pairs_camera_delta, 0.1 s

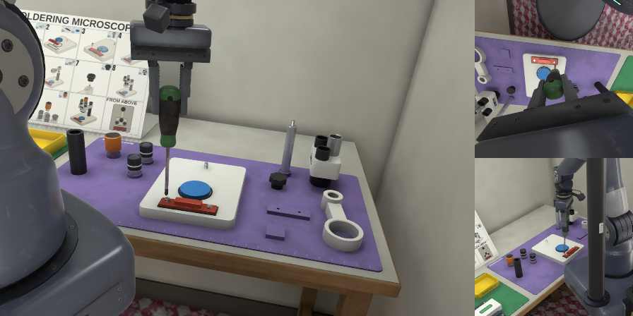R -106 -81 587, -9 90 43, -96 2 -26, 31. Base. Camera 1177, 9 -90 -43

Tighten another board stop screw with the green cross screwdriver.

position x=+2 y=+0 z=+2 rotation rx=+2.4 ry=-23.8 rz=-11.5 grip=-10 | base forward=+0 left=+0 turn_left=+0.0
